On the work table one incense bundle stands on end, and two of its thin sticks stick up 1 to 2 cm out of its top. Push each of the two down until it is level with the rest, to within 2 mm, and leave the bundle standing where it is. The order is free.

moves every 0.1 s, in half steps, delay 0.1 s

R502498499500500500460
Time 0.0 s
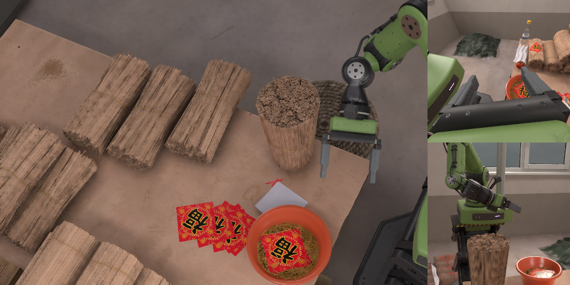C560 R532852418484544412401490513094e571776466

R496498508500508500460
R488496519501522497460
R480494533500536496500
R473494542500548494460
R469496548501554491460
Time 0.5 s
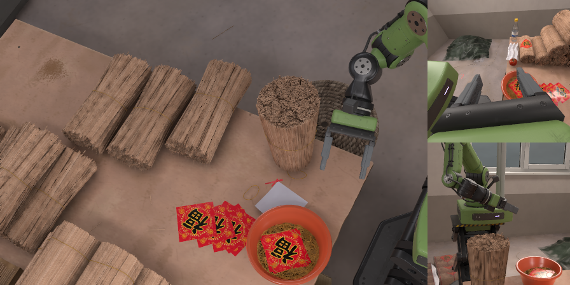C560 R528852424465545418407493535061e576774467

R467496550501556491460
R466496551502556493460
R466496551502556493468
R467496550502556493500
R467496550502556493500
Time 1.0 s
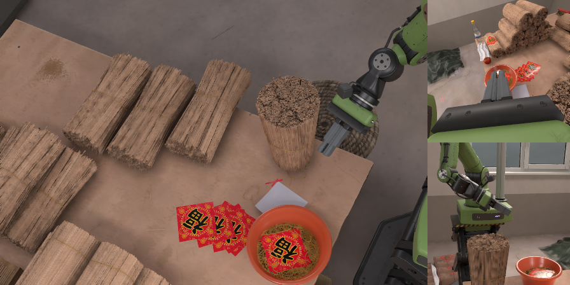C560 R519851437436550441432498573000e581769466

R467496550501556491500
R467498550501556491500
R467498550502556493500
R470498552502554493500
R470498552501556491500
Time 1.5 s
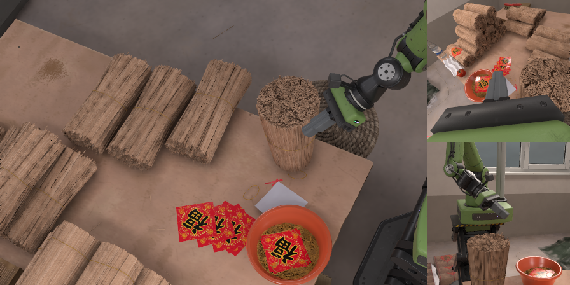C560 R510851450420556479475501597000e581763459

R470498552501556491500
R474496544502548493500
R482496532502534495500
R488496519503522497500
R495498510502512499500
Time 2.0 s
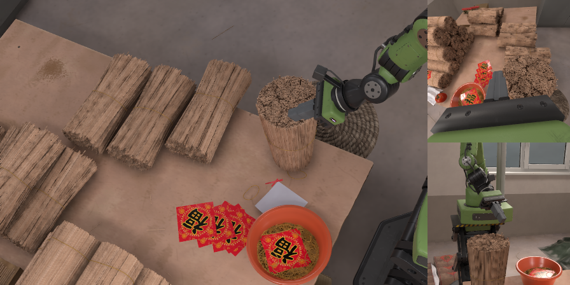C560 R504851461421561512515501599000e574758446

R500498504
R503498503500502500500
hold
R502498499
hold
hold
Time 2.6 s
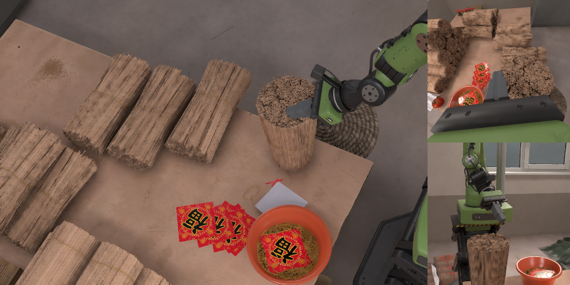C560 R503851462422561515519500598000e573757444

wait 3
R502496499
hold
R504496499
hold
hold
R487504516
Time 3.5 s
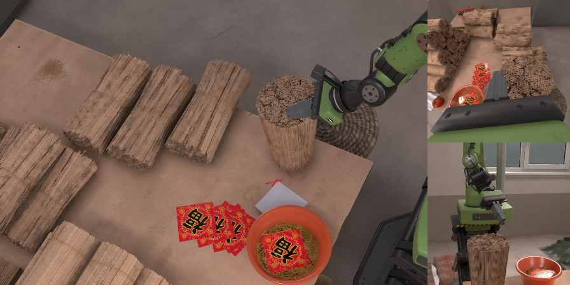C560 R503851462422561515519500598000e573757444

R472514527
R473526525
R486530514
R496528506
R501524502
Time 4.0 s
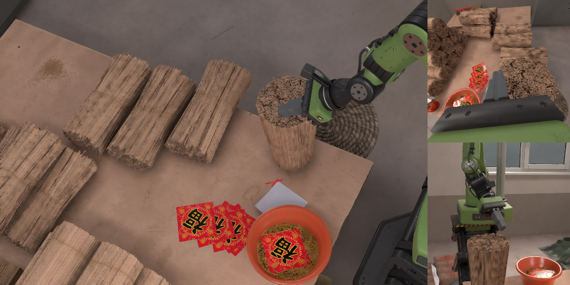C560 R498858467422561515519500598000e567763449

R502520499
R502518499
R502514499
R503510501
hold
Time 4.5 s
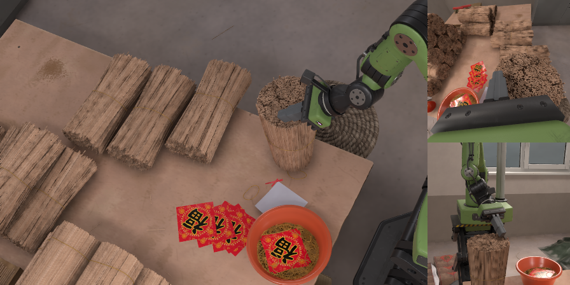C560 R498862467422561515519500598000e565767452

hold
R502500499
hold
hold
hold
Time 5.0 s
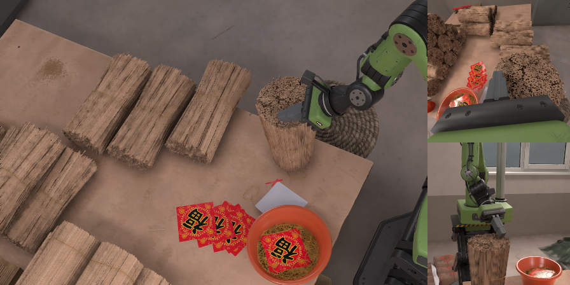C560 R498863467422560515519500598000e565767452

R501482502
R496464506
R483458517
R470468528
R472484527
R482496520
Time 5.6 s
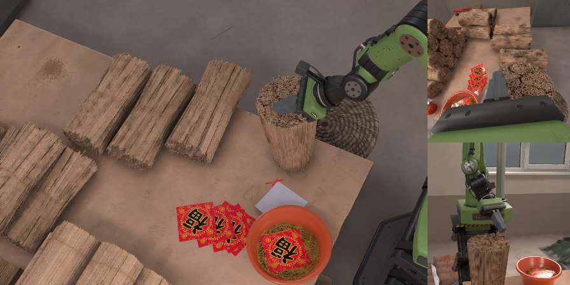C560 R493856471422561515519500598000e566764449

R495500508
hold
R502498499
hold
hold
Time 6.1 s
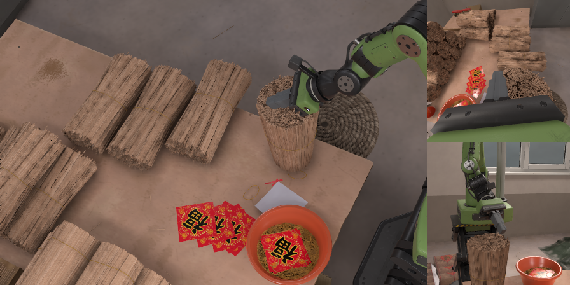C560 R492856473422561515519500598000e566765450

hold
R496510501
R489522504
R491526503
R498522501
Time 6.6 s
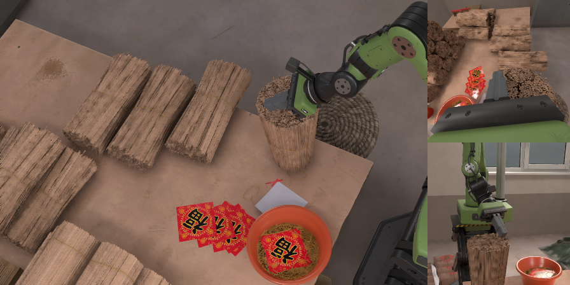C560 R490860473422561515519500598000e563768451

R504518499
R504514500
R503506501
hold
R502502499
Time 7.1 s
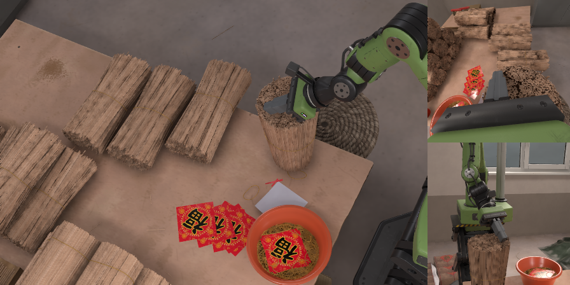C560 R490863473422560515519500598000e562770453

hold
hold
R508480499499498498540
R516454498499498498540
R537434495501496502540
R559430491501494502540
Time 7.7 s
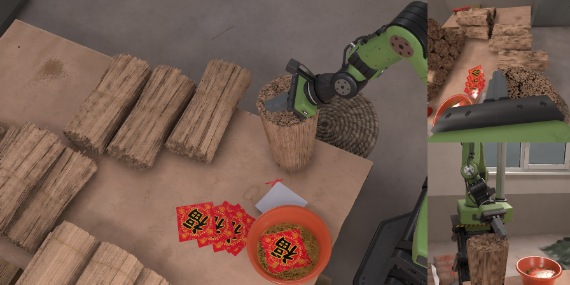C560 R491859473422561514518500598000e565767451

R576440491501494502540
R582452491501494502540
R571468491500494500540
R555482493500494500540
R530492495498496501536
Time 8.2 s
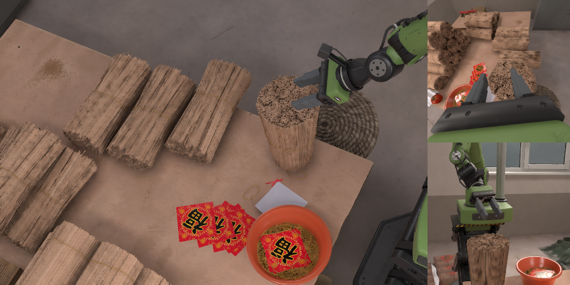C560 R509845471421560511514499599058e580756447

hold
R502496499500500500500
hold
hold
hold
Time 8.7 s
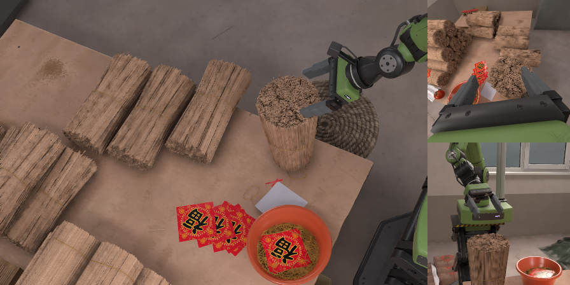C560 R512844470420560510512500599094e583755448

hold
hold
hold
hold
hold
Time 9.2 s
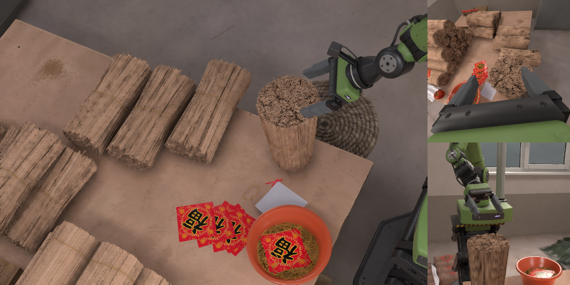C560 R512844470420560510512500599094e583755448

hold
hold
hold
hold
hold
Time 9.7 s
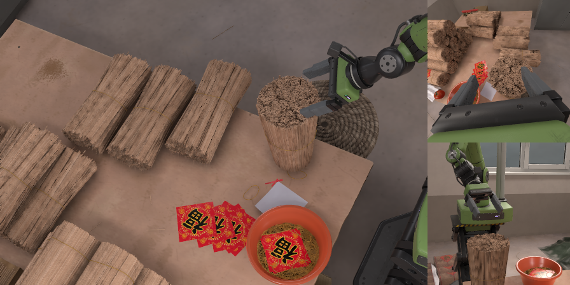C560 R512844470420560510512500599094e583755448

done
